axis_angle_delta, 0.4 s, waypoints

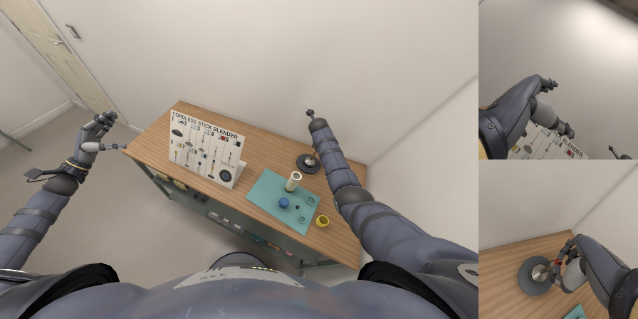R 649 -406 162, 11 3 -99, 19 -98 0, 4, tips 18 32 107, 18 59 108, 6 44 65, -10 42 58, -22 41 52. L 502 385 436, 43 -90 6, -80 -41 -43, 96, tips 15 12 123, 21 -106 124, 4 -106 125, -13 -107 122, -28 -104 102. Camera 122 0 810, 57 0 -82, -1 -100 0

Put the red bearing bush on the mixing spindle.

right position: 0.0 0.0 0.0; gripper: 0.6; thumb: 0.0 -0.2 0.0; index: 0.0 0.1 0.0; ring: 0.0 0.0 0.0; little: 0.1 0.0 0.0
left position: 0.0 0.0 0.0
